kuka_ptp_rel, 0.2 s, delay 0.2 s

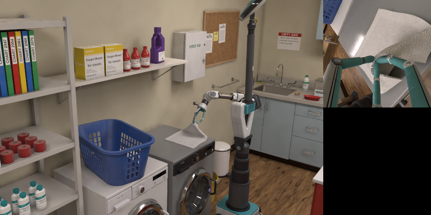R joints 69 61 -65 122 109 -61 141, 502 -71 972, -1 72 -69, 1 -69 -72, 1, tips 0 -13 198, 4 2 199, -4 1 199. Torso joints 337. Base. Camera -1052 2261 1971, 61 -74 -29, -77 -64 1

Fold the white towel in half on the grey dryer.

PTP_REL {A1 4.71, A2 -7.99, A3 -3.78, A4 -1.11, A5 -4.10, A6 -5.68, A7 8.49}
GRIP(5.9)
